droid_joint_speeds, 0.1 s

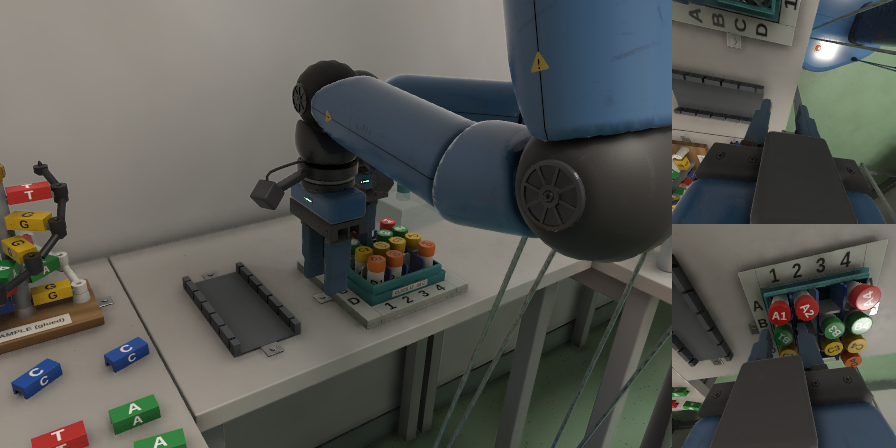R joints -44 12 79 0 -90 45, 387 85 78, 0 0 -100, 0 -100 0, 38. L joints -1 -27 123 0 -95 -89, 268 211 113, 0 0 -100, -100 0 0, 38. Torso joints 819. Base. Camera -217 525 452, 75 -51 -42, -55 -84 3

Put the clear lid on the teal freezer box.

[0.10, -0.01, 0.24, 0.00, -0.23, -0.10, 0.21, 0.00, 0.00, 0.00, 0.00, 0.00, 0.00, 0.60, 0.000, 0.000, 0.000, 0.00]
